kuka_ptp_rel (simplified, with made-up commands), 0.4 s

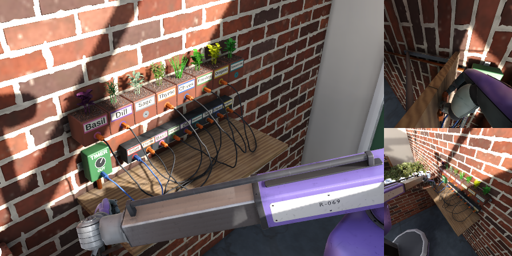R joints -41 73 306 -62 -83 36, 719 338 11, -5 -82 -58, 100 -3 -4, 1, tips 15 33 122, 16 62 122, 6 36 87, -9 31 78, -18 32 70. Torso joints 709. Base. Camera -27 817 878, 58 -62 -53, -73 -68 0

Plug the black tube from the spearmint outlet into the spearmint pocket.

PTP_REL {A1 0.08, A2 0.10, A3 0.6, A4 0.29, A5 -0.15, A6 -0.08}
GRIP(0.0)
SET_thumb({thumb_x 1.2, thumb_y 11.6, thumb_z -4.6})
SET_index({index_x 1.3, index_y -10.2, index_z -1.9})
SET_middle({middle_x 0.0, middle_y -2.0, middle_z -4.1})
SET_ring({ring_x 0.0, ring_y -0.8, ring_z -3.4})
SET_little({little_x 0.8, little_y -0.5, little_z -4.3})
